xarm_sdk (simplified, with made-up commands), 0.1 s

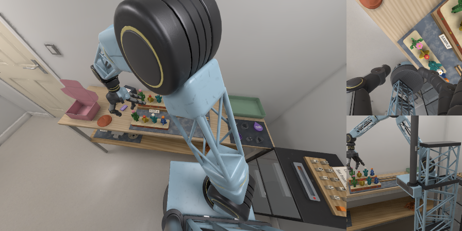R 454 544 1074, 0 0 -100, 68 -73 0, 62, tips 0 -43 176, 30 125 157, 0 42 178, -30 122 160. Camera 13 209 1650, 59 4 -81, 7 -100 0
arm.set_servo_cartesian([454.1, 543.6, 1073.9, -179.9, -0.1, 42.8])
arm.set_gripper_position(349)
arm.move_thumb(0.0, -43.5, 175.8)
arm.move_index(30.3, 125.0, 156.6)
arm.move_middle(0.0, 42.3, 178.0)
arm.move_ring(-30.3, 121.9, 159.5)

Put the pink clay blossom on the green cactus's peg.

arm.set_servo_cartesian([446.2, 544.3, 1073.6, -180.2, 0.2, 42.8])
arm.set_gripper_position(447)
arm.move_thumb(0.0, -53.2, 175.8)
arm.move_index(30.3, 125.3, 156.2)
arm.move_middle(0.0, 50.8, 177.9)
arm.move_ring(-30.3, 125.9, 155.6)
